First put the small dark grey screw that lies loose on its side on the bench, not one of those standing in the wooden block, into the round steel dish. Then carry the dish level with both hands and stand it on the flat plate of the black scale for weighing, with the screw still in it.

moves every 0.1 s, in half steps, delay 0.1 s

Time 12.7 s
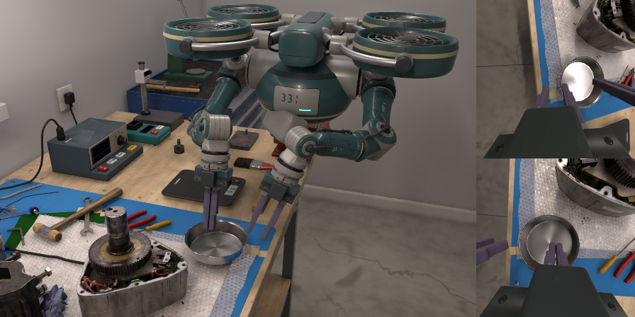C526 R486657470492597475405500531002e480618536 L513653462461591486411466529026e584608497

R504552500
R504542500
R503530499
R502516501
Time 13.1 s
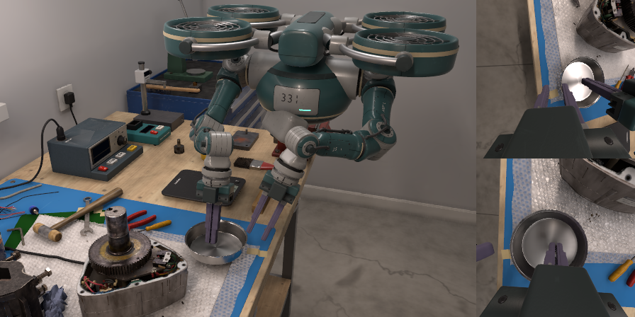C526 R487665470492597475405500531002e481621538 L513653462461591486411466529026e584608497

hold
R500500500
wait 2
R500500500500500500524 L495502502
L490502504
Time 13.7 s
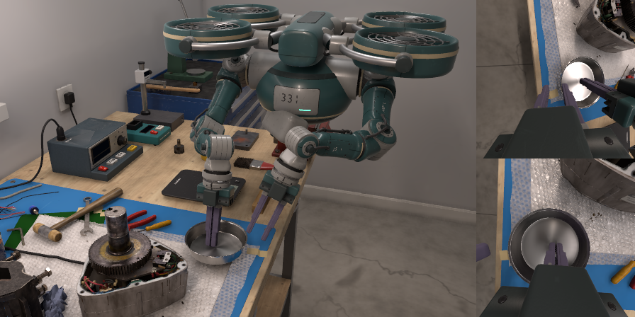C526 R487666470492597475405500531002e481621538 L513653462461591486411466529026e584608497

L484504507
R500498500 L482506508
R496482500498500495500 L483514506
R490464503496500490500 L483520506
